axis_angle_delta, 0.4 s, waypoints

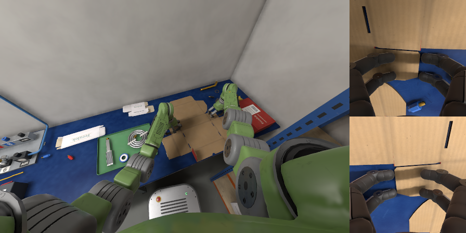R 602 -416 1, -3 14 -99, -22 97 14, 39, tips 18 -28 130, 18 27 130, -18 27 130, -18 -28 130. L 521 -66 1, 3 -14 -99, -21 97 -14, 40, tips 18 28 131, 18 -28 131, -18 -28 131, -18 28 131. Base. Head -10 54. Camera 105 -14 747, 58 -10 -81, -17 -99 0

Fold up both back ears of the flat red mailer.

right position: -0.2 0.6 0.0; rotation: 0.78 0.63 0.07 0.3; gripper: 3.9; thumb: 0.0 0.0 0.0; index: 0.0 0.0 0.0; middle: 0.0 0.0 0.0; ring: 0.0 0.0 0.0
left position: 0.2 -0.5 0.0; rotation: -0.58 0.77 -0.25 0.1; gripper: 4.0; thumb: 0.0 0.0 0.0; index: 0.0 0.0 0.0; middle: 0.0 0.0 0.0; ring: 0.0 0.1 0.1
base: 0.0 0.0 0.0
